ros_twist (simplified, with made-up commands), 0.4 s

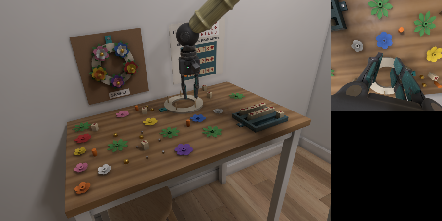R 775 -107 885, -1 0 -100, 56 83 -1, 31. Base. Camera 123 391 1235, 77 -44 -46, -53 -84 -9

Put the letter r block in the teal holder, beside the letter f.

twist: {linear: {x: 0.170, y: 0.168, z: -0.001}, angular: {x: 0.00, y: 0.00, z: -1.69}}
gripper: {position: 0.031}
cmd_vel: {linear: {x: 0.000, y: 0.000}, angular: {z: 0.000}}
